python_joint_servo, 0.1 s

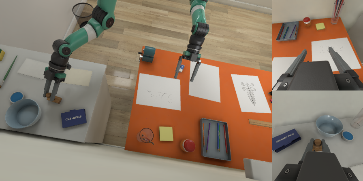R joints 34 15 76 19 -42 -25, 471 -453 65, 75 -24 -62, -31 -95 0, 27. L joints 0 -40 136 0 -51 0, 243 200 94, 72 0 -70, 0 -100 0, 80. Torso joints 410. Camera 625 -74 704, -39 4 -92, -15 98 11
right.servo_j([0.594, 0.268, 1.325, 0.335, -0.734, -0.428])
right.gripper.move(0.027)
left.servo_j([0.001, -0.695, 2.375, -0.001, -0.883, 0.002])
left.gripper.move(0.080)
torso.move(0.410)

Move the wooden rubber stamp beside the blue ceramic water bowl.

right.servo_j([0.595, 0.270, 1.307, 0.340, -0.718, -0.435])
right.gripper.move(0.000)
left.servo_j([0.000, -0.694, 2.374, -0.003, -0.883, 0.003])
